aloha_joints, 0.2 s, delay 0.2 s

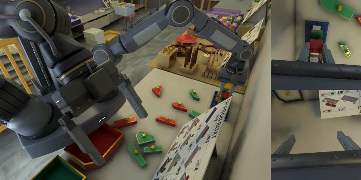R joints -13 13 27 100 -49 51 45, 494 -51 437, 63 12 -77, -19 98 0, 110. L joints 29 45 -24 63 3 60 62, 461 587 137, 0 0 -100, -95 -31 0, 30. Torso joints 545. Base. Camera 662 -159 692, -59 51 -63, 67 74 -3
[0.510, 0.791, -0.416, 1.102, 0.051, 1.039, 1.090, 0.28, -0.227, 0.224, 0.463, 1.746, -0.848, 0.894, 0.792, 1.00, 0.545, 0.000, 0.000, 0.000]

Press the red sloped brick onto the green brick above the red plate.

[0.515, 0.803, -0.414, 1.099, 0.053, 1.029, 1.089, 0.00, -0.227, 0.225, 0.463, 1.745, -0.848, 0.894, 0.792, 1.00, 0.545, 0.000, 0.000, 0.000]
